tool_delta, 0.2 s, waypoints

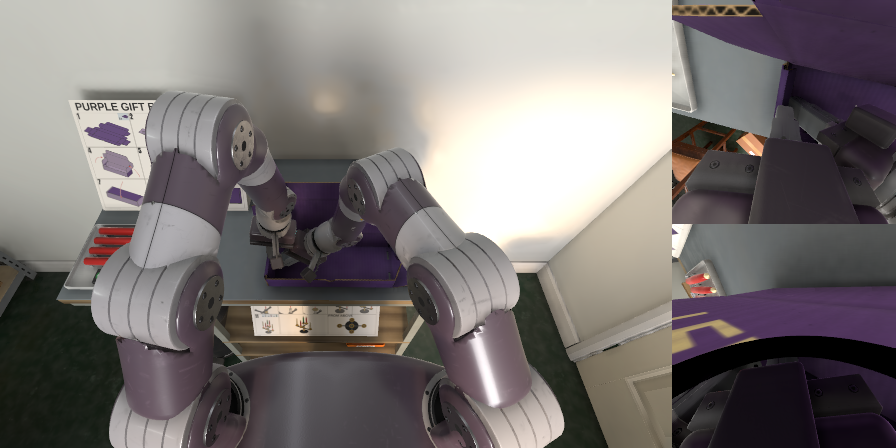R -141 748 405, -73 69 2, 69 73 -1, 0. L -155 701 406, -18 98 6, 98 18 -1, 0. Base. Head 0 55. Camera 770, 0 82 57, 100 0 0

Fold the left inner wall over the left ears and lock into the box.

R502503495498500501501 L500501505501500499500 B500500500 E500500
